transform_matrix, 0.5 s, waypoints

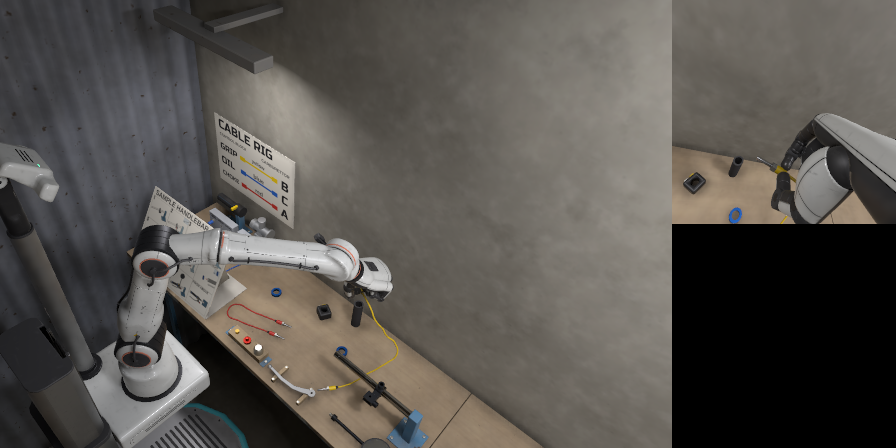R 575 -339 313, 3 13 -99, 95 -32 -1, 0, tips 24 54 154, 26 79 157, 10 64 89, -14 61 79, -31 60 72. Base. Camera -223 -851 1439, 58 46 -68, 67 -74 8
matrix: 0.320 0.947 0.033 0.575 0.938 -0.321 0.127 -0.339 0.131 -0.010 -0.991 0.313; gripper: 0.000; thumb: 0.024 0.054 0.154; index: 0.026 0.079 0.157; middle: 0.010 0.064 0.089; ring: -0.014 0.061 0.079; little: -0.031 0.060 0.072
base: 0.000 0.000 0.000

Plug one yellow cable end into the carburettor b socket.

matrix: 0.604 0.794 0.067 0.541 0.785 -0.607 0.119 -0.227 0.135 -0.020 -0.991 0.372; thumb: 0.027 0.073 0.144; index: 0.030 0.061 0.145; ring: -0.015 0.061 0.079
